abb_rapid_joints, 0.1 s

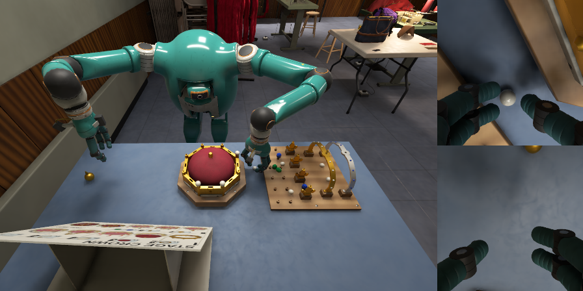R joints 112 65 -64 83 96 -103 -156, 577 -236 970, -1 -1 -100, -94 -34 1, 40, tips 0 -29 146, 12 28 147, -12 28 147. L joints 93 76 -65 105 -87 89 -67, 491 269 835, -8 1 -100, -47 -88 3, 19, tips 0 19 146, 12 -17 147, -12 -17 147. Torso joints 387. Base. Camera 993 180 1421, -72 -7 -70, -8 100 -2
T_ROB_R: MoveAbsJ [111.8,64.8,-64.5,82.5,96.4,-102.7,-155.7], vmax, fine, tool0;
T_ROB_R: g_MoveTo 39.8;
T_ROB_R: Set_thumb [0.0,-29.1,145.7];
T_ROB_R: Set_index [11.5,27.7,146.8];
T_ROB_R: Set_middle [-11.5,27.8,146.8];
T_ROB_L: MoveAbsJ [93.0,75.7,-65.3,104.7,-86.6,89.4,-67.1], vmax, fine, tool0;
T_ROB_L: g_MoveTo 18.6;
T_ROB_L: Set_thumb [0.0,18.6,145.5];
T_ROB_L: Set_index [11.5,-17.1,146.6];
T_ROB_L: Set_middle [-11.5,-17.2,146.6];
Set_torso [387.1];
Set_base [0.0,0.0,0.0];

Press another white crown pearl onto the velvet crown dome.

T_ROB_R: g_MoveTo 40.2;
T_ROB_R: Set_thumb [0.0,-29.1,145.8];
T_ROB_R: Set_index [11.5,28.1,146.9];
T_ROB_R: Set_middle [-11.5,28.1,146.9];
T_ROB_L: MoveAbsJ [92.1,75.3,-65.8,104.6,-87.8,88.5,-67.1], vmax, fine, tool0;
T_ROB_L: g_MoveTo 19.2;
T_ROB_L: Set_thumb [0.0,18.9,145.6];
T_ROB_L: Set_index [11.5,-17.6,147.2];
T_ROB_L: Set_middle [-11.5,-17.9,147.1];
Set_base [0.1,0.1,0.0];
